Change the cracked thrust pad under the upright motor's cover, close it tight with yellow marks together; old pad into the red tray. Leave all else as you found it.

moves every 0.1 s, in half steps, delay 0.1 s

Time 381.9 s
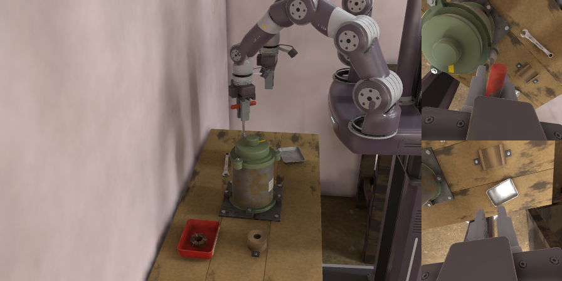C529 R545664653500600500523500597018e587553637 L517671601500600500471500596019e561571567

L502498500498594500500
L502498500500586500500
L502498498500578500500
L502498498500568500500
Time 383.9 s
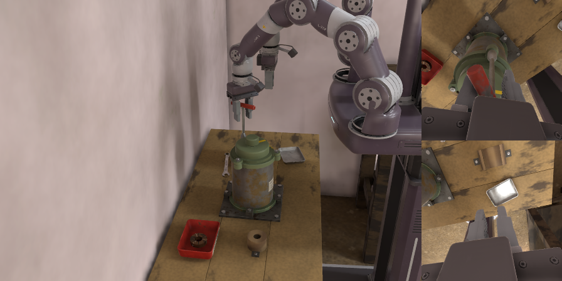C529 R545664653500600500523500597018e587553637 L517671601500600500590500543034e561571567

hold
L502498498500482500500
L502498498500458502500
L502498500500452502500
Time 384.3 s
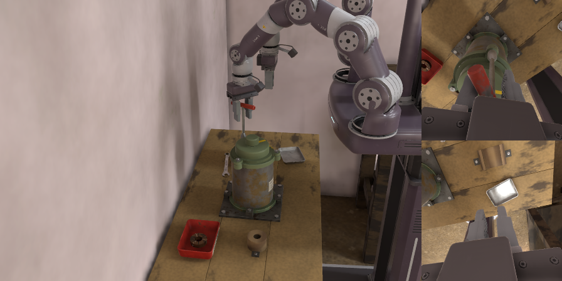C529 R545664653500600500523500597018e587553637 L517671601500600500588500548032e561571567

L504498498500454500500
L504498498500458500500
L502498498500466500500
L502498500500472500500
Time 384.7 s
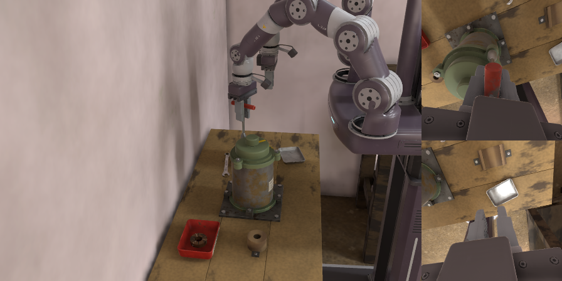C529 R545664653500600500523500597018e587553637 L517671601500600500564500577021e561571567

L502498500500478500500
L502498498502488500500
hold
L502498498500498500500
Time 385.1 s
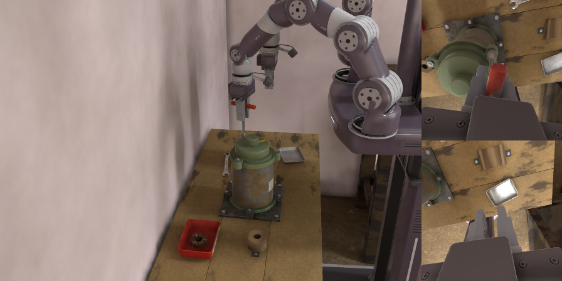C529 R545664653500600500523500597018e587553637 L517671601500600500550500587019e561571567

hold
L502498498500498500500
hold
L502494498500498502500
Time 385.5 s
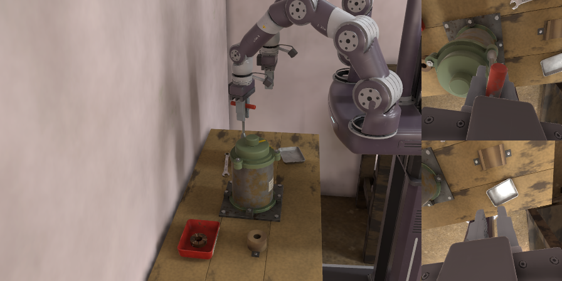C529 R545664653500600500523500597018e587553637 L517671601500600500549500587019e561571567

L502478498
L502460498
L502456498
L504464498
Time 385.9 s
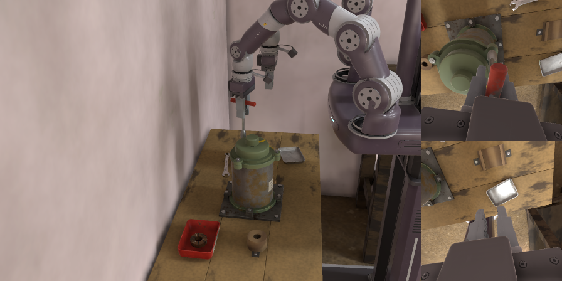C529 R545664653500600500523500597018e587553637 L517667601499600500548500588019e562569566

L502480498
hold
hold
hold
